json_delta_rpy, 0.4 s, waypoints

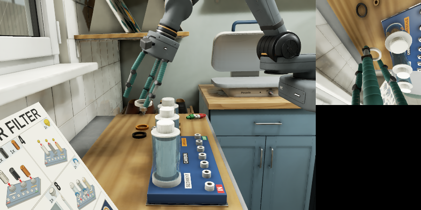R 661 173 1038, 42 7 -90, -85 -32 -42, 64. Base. Camera 540 948 1207, 8 -97 -24, -100 -7 -3

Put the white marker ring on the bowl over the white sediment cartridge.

{"arm": {"position": {"x": -34.0, "y": 108.4, "z": 30.0}, "rotation": {"roll": 2.5, "pitch": 3.2, "yaw": 25.1}, "grip": 0.40}}
